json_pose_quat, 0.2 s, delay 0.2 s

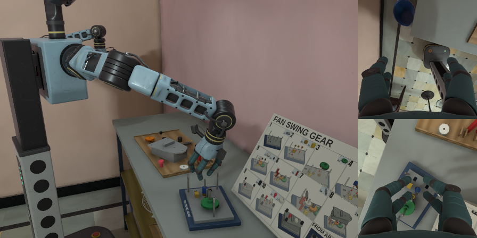R 293 -599 105, -4 37 -93, 99 11 0, 22, tips 19 -19 131, 19 19 131, -19 19 131, -19 -19 131. L 342 334 298, 0 0 -100, 0 -100 0, 112, tips 19 66 131, 19 -66 131, -19 -66 131, -19 66 131. Base. Camera -240 -1246 555, 54 78 -31, 82 -57 -1
{"right": {"position": [0.293, -0.599, 0.105], "rotation": [0.141, -0.654, -0.733, -0.126], "gripper": 0.022, "thumb": [0.019, -0.019, 0.131], "index": [0.019, 0.019, 0.131], "middle": [-0.019, 0.019, 0.131], "ring": [-0.019, -0.019, 0.131]}, "left": {"position": [0.342, 0.334, 0.298], "rotation": [0.000, 1.000, 0.000, -0.001], "gripper": 0.112, "thumb": [0.019, 0.066, 0.131], "index": [0.019, -0.066, 0.131], "middle": [-0.019, -0.066, 0.131], "ring": [-0.019, 0.066, 0.131]}, "base": [0.000, 0.000, 0.000]}

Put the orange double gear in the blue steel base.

{"right": {"position": [0.294, -0.593, 0.113], "rotation": [0.142, -0.653, -0.733, -0.126], "gripper": 0.030, "thumb": [0.019, -0.025, 0.131], "index": [0.019, 0.025, 0.131], "middle": [-0.019, 0.025, 0.131], "ring": [-0.019, -0.025, 0.131]}}
